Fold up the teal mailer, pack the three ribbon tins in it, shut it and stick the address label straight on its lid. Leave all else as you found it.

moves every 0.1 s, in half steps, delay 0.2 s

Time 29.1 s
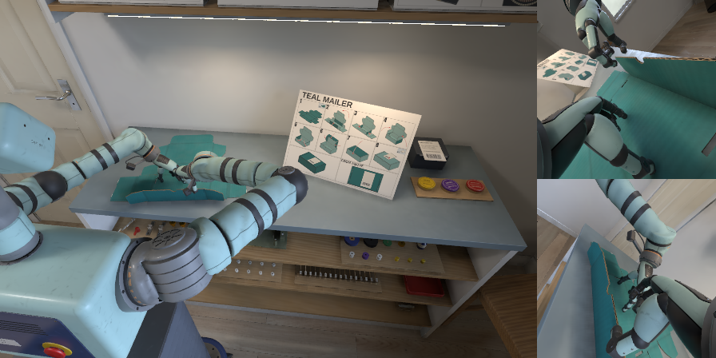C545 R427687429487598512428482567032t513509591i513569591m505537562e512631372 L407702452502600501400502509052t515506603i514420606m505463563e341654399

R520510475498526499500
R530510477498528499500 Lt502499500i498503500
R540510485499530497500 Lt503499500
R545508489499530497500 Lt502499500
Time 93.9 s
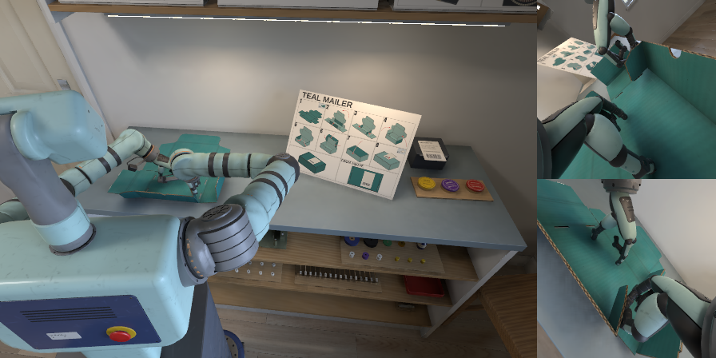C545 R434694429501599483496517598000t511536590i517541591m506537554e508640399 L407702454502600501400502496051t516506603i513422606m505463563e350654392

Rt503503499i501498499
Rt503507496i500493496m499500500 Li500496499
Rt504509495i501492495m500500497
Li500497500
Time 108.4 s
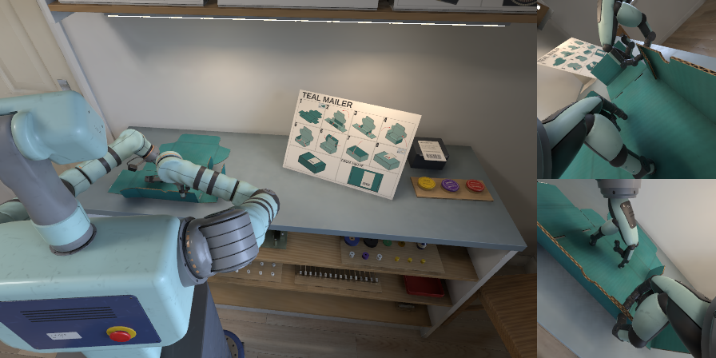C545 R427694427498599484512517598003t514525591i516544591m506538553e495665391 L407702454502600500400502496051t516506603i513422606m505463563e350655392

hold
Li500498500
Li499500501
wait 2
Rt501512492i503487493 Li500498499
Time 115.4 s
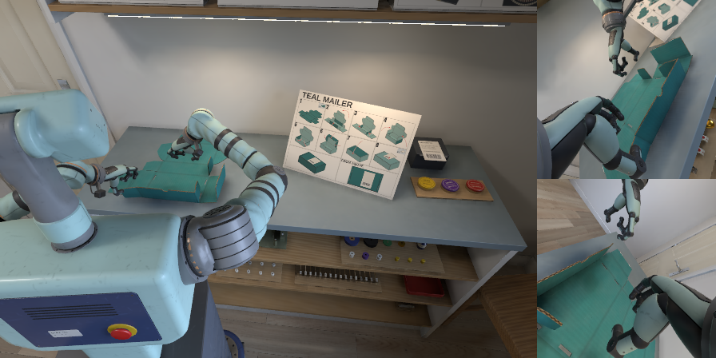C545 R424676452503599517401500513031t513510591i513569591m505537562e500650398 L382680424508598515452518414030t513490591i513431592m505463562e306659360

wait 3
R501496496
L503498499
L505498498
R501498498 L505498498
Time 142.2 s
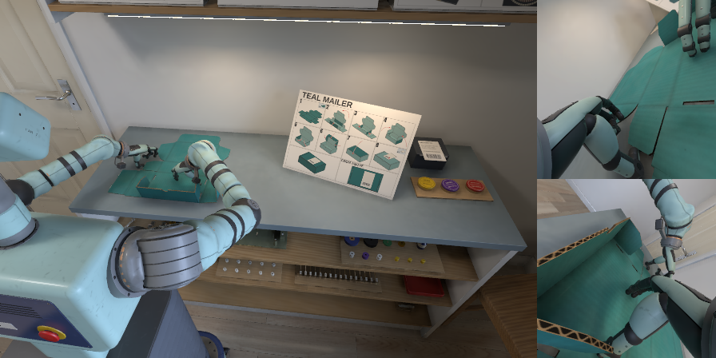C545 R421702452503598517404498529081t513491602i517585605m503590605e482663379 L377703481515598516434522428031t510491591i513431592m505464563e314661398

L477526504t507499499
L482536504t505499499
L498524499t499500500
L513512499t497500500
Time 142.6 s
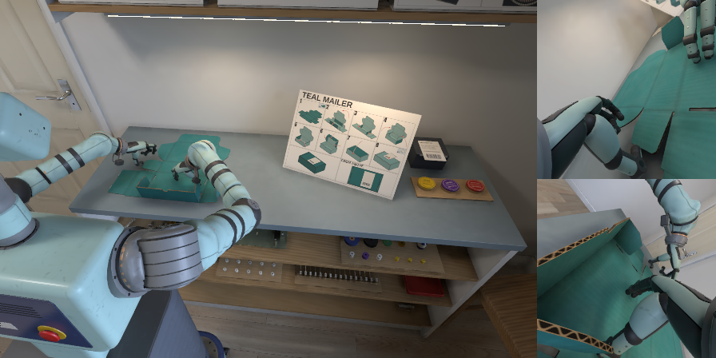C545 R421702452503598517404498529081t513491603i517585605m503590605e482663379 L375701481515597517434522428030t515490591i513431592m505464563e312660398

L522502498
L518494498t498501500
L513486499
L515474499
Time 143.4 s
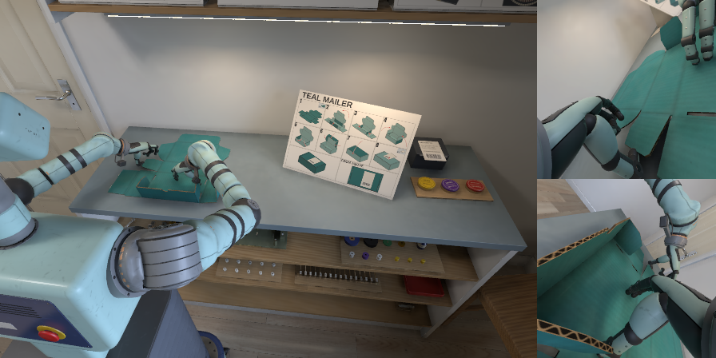C545 R421702452503598517404498529081t513491603i517584605m503590605e482663379 L379698480515597517434522428032t509491591i513431592m505464563e314659399

L535472492510518508500t504499500
L536478490512518509500
L538484490513518511500
L540496489513520511500
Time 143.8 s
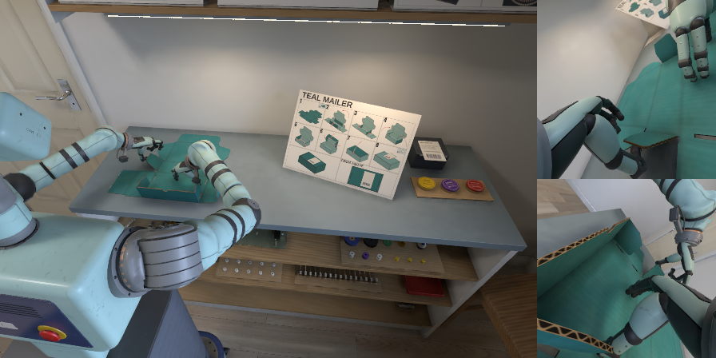C545 R421702452503598517404498529081t513491603i518585605m503590605e482663379 L386692479511597522425523438030t515490591i513431592m505464563e316657401

L545508489513522511500t500500499
L547512488513524511500t499500500
L550514486516524510500
L547520488517522506500t499500500
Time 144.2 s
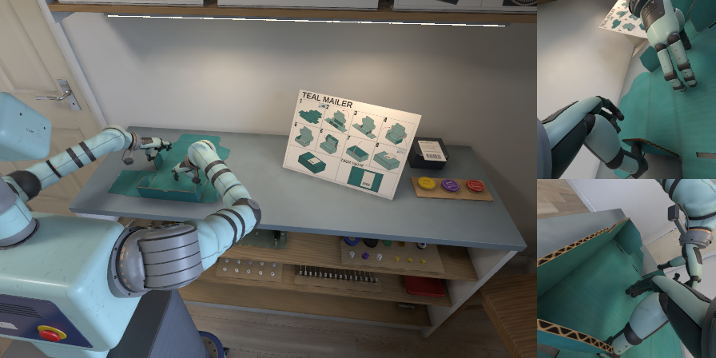C545 R421702452503598517404498529081t513491603i517585605m503590605e482663379 L395692477507595530414521454030t515490591i513431592m505464563e322657403

L543526488515518506500t499500499
L534530489515514506500t499500499
L522530493514512503500t499500499
L512524496510508502500
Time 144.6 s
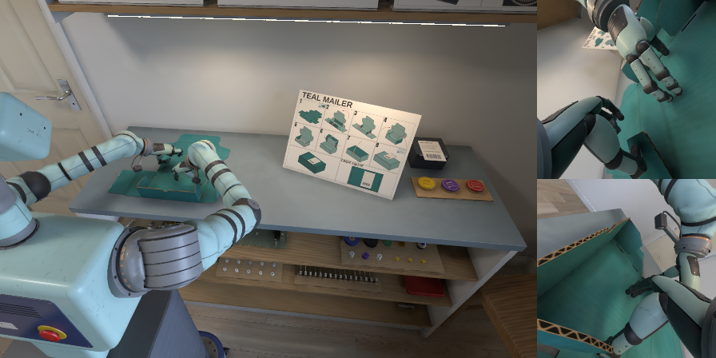C545 R421702452503598517404498529081t513491603i518585605m503590605e482663379 L405697475507591540407520470030t514490591i513431592m505464563e327660402

L507514498506504502500
L503506499502502501500
L497500501498500499500t500501500
L478474507489490496500t501502500
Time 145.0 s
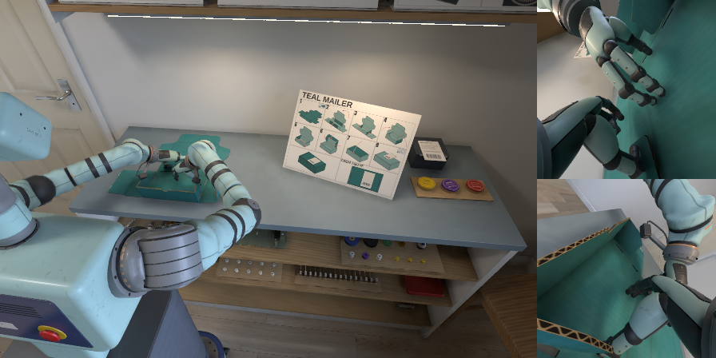C545 R421702452503598517404498529081t513491603i517585605m503590605e482663379 L407701474508589546405520477029t512489590i513431592m505464563e328661401

L455444513479482492500
L435436514476480491500
L427440514476480491500
Ri503489502 L427444501476482489500
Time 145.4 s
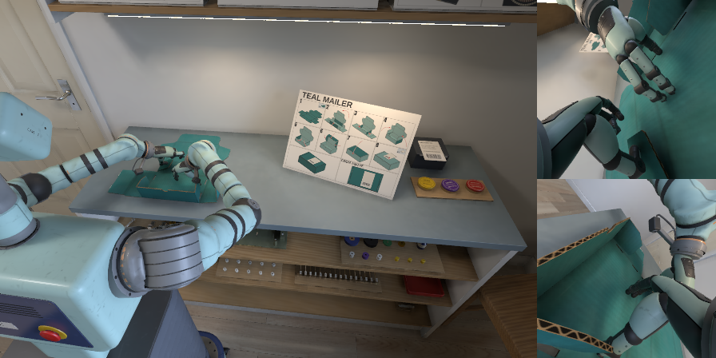C545 R421702452503598517404498529081t513491603i518585605m503590605e482663380 L402696475508592539407521469030t512490591i513431592m505464563e324659402

L428452488478484490500t500499500
L420478479483484489500
Rt503503500 L412506474486484491500
L408518472486484491500
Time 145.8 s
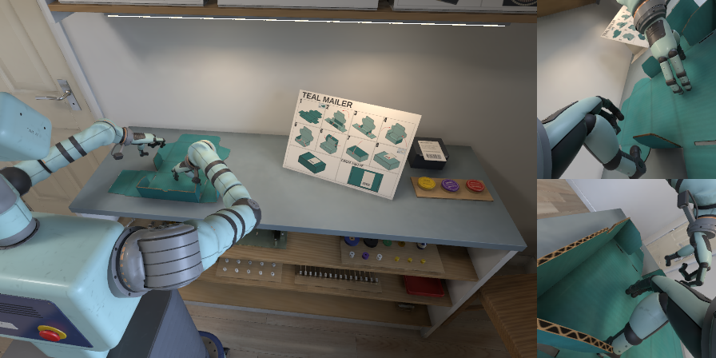C545 R421702452503598517404498529081t513491603i518585605m503590605e482663379 L386684474510596525415521453031t513490591i513431592m505464563e312653402

L412524472486486491500t500501500
L421538471490488492500
L430554470493488495500
L442568468496490499500
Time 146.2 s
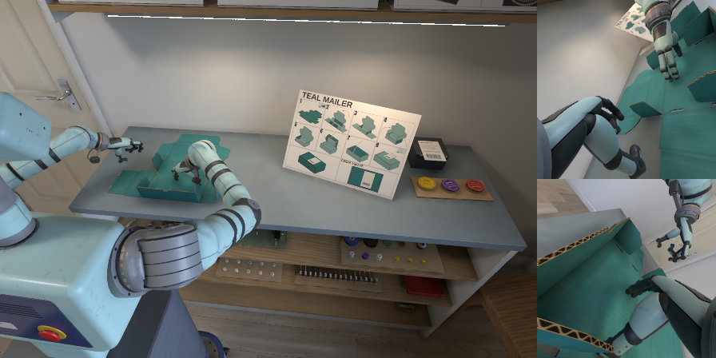C545 R421702452503598517404498529081t513491602i518585605m503590605e482663379 L367687468515597517422522441030t513490591i513431592m505464563e296654392

Ri502489502 L453568470498492499500
L475542482
L494514493500498500500
hold
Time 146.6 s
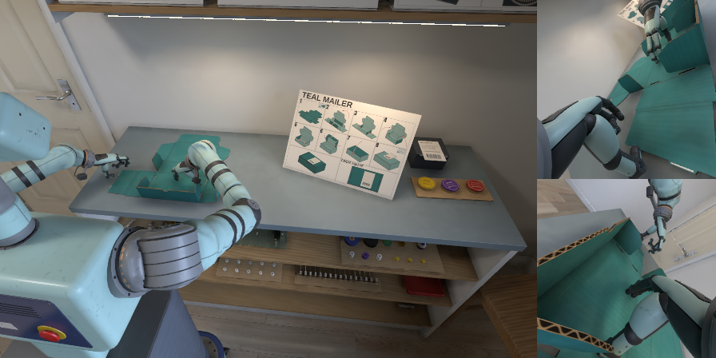C545 R421702452503598517404498529081t513491602i518585605m503590605e482663379 L353702460517597515428523434031t513490591i513431592m505464563e287659380

hold
hold
hold
hold
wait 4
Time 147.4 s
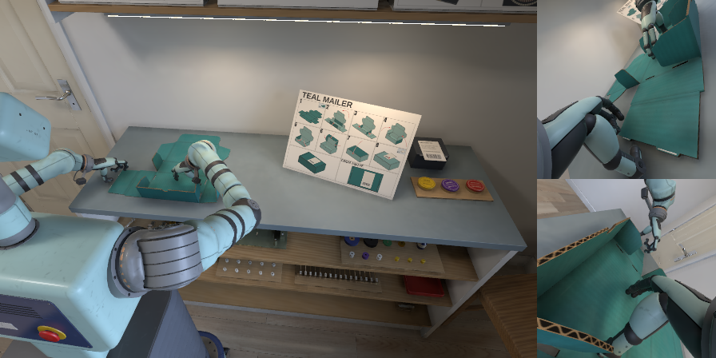C545 R421702452503598517404498529081t513491602i518585605m503590605e482663379 L353703460517597516428523434031t513490591i513431592m505464563e287660380

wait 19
L502506501
L504512500
L509508499499500502500
L511504500
L513504500t501500500
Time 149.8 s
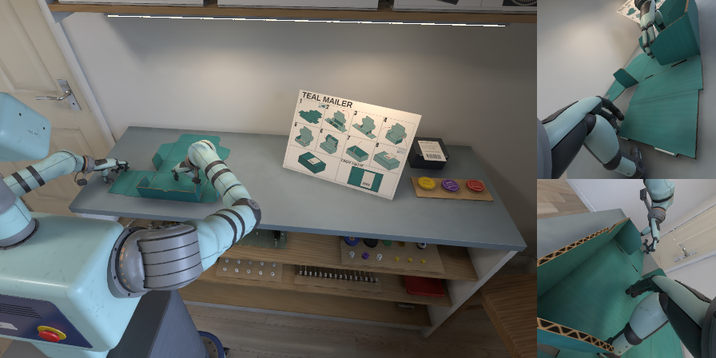C545 R421702452503598518404498529081t513491602i517585605m503590605e482663379 L354704460516597515428522434031t512490591i513431592m505464563e288660380

L511502498
L510496497t502500500
L509486499
L509472499
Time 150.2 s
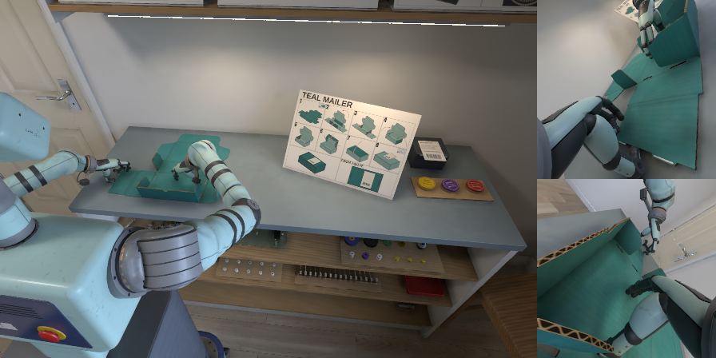C545 R421702452503598517404498529081t513491602i518585605m503590605e482663379 L355704460516598515428522434031t511490591i513431592m505464563e289660380

L511462500t504499500
L515462499
L518466498
L522470498
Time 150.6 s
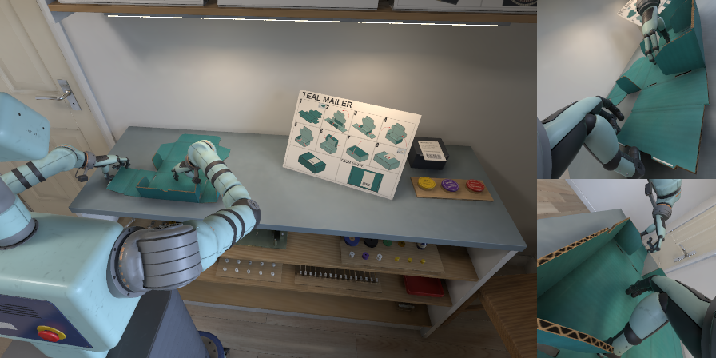C545 R421702452503598517404498529081t513491602i517585605m503590605e482663379 L357698460516598515428522434031t511491591i513431592m505464563e288659381

L518476498t504498500
L490492503
L464512506t505498499
L466538505
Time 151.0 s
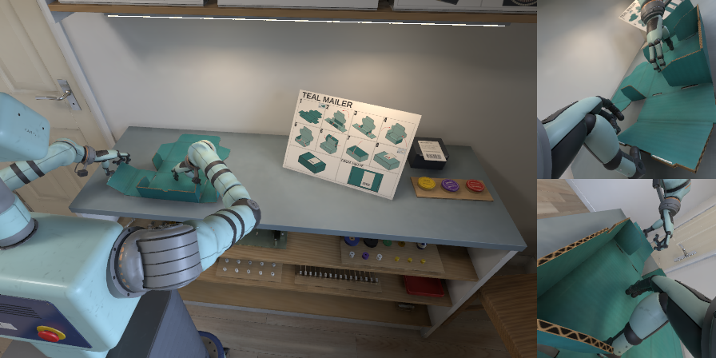C545 R421702452503598517404498529081t513491602i517584605m503590605e482663379 L359693459516598515428522434031t512490591i513431592m505464563e288656383

L484554503t500500499
L496538500t498501500
L500512500t497501501
Lt498501500
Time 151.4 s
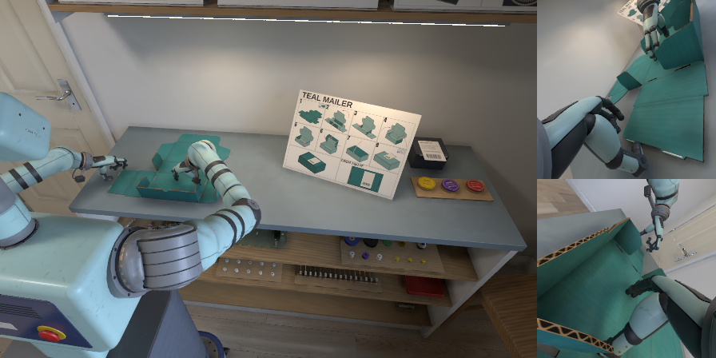C545 R421702452503598517404498529081t513492602i518584605m503590605e482663379 L353702460516597515428522434029t515489590i513431592m505464563e287659380

hold
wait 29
L504508500
L506516500499500497500
L511510500
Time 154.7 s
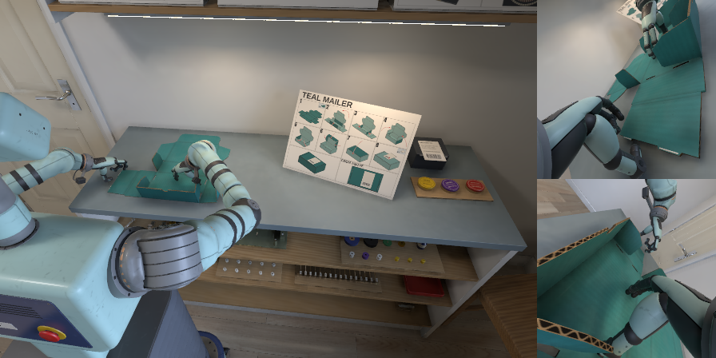C545 R421702452503598517404498529081t513492602i518584605m503590605e482663379 L353702460516598515428522434030t513490591i513431592m505464563e287659380

L513502499
L513502499t500501500
L513502499
L511494500
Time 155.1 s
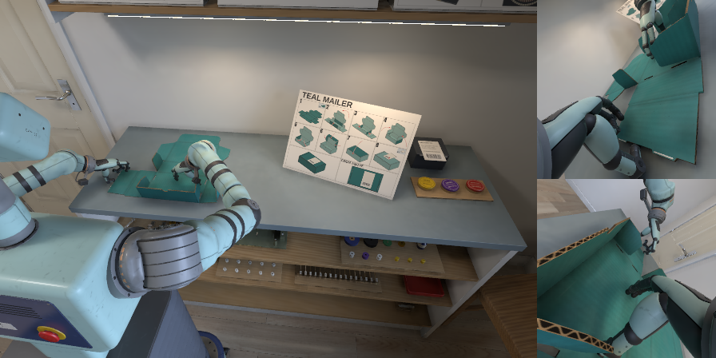C545 R421702452503598517404498529081t513492602i518584605m503590605e482663379 L355704460517597515428522434030t512489591i513431592m505464563e288660380

L509486499
L511472500t503500500
L513462500t504499500
L515462499t505499500
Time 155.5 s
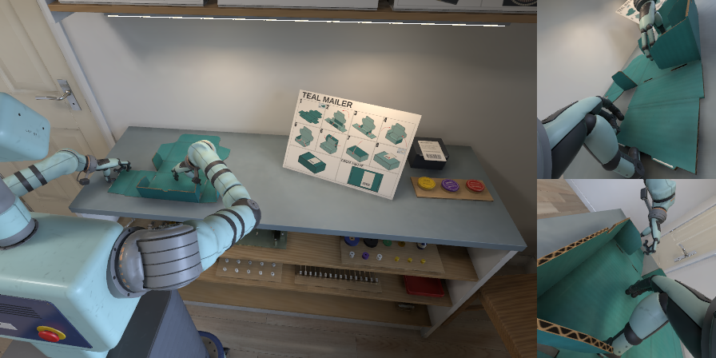C545 R421702452503598517404498529081t514491602i518584605m503590605e482663379 L356702460517597515428522434031t510491591i513431592m505464563e288659381

L520464499
L522468498t505499500
L518476498t505498500
L489494502t506498500
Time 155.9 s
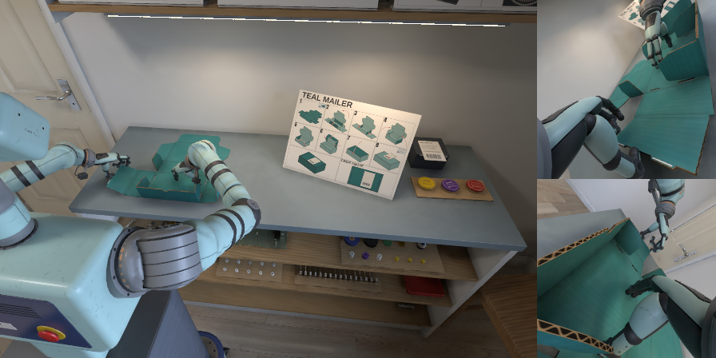C545 R421702452503598517404498529081t513491602i518584605m503590605e482663379 L358696460517597515428522434031t511491591i513431592m505464563e288657382

L459512506
L464538506
L482552502t500500499
L496538500t497501500
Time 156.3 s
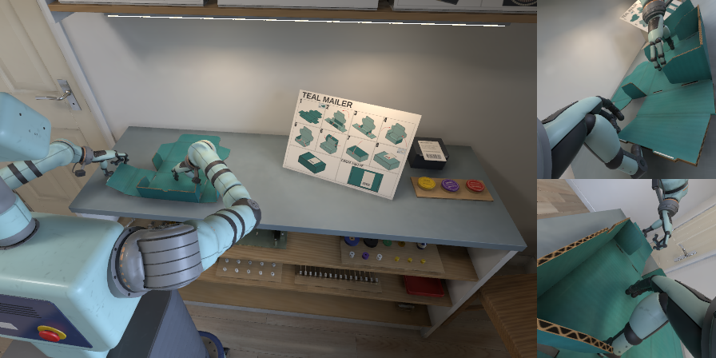C545 R421702452503598517404498529081t514492602i518584605m503590605e482663379 L355695460517597515428522434030t515490591i513431592m505464563e286656382

hold
hold
hold
Lt499500500
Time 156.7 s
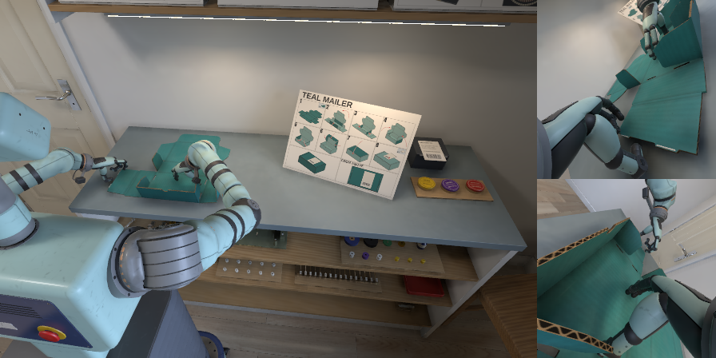C545 R421702452503598517404498529081t514492602i518584605m503590605e482663379 L353702460517597515429523434030t514490591i513431592m505464563e287659380

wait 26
L504504500501500503500
L509506499
L516504497
L518496498
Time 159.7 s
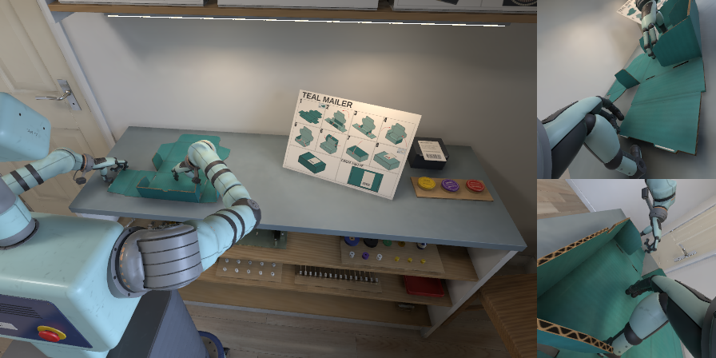C545 R421702452503598517404498529081t514492602i518584605m503590605e482663379 L354703460516597515428522434030t513490591i513431592m505464563e288659380

L513476499
L511456500
L515446499
L524446498
